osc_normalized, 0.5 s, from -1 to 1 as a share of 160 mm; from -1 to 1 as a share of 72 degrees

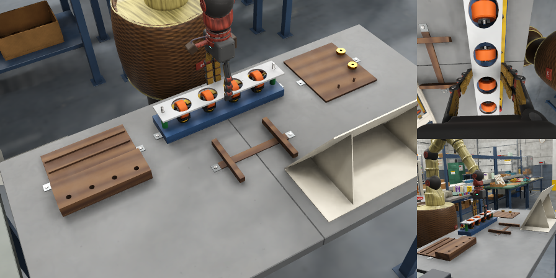R 464 -150 97, 0 -1 -100, -97 25 0, 71. Camera 1237 -832 992, -53 43 -73, 67 74 -5

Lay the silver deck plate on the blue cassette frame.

[-0.004, 0.001, -0.007, 0.000, 0.000, 0.000, -0.27]
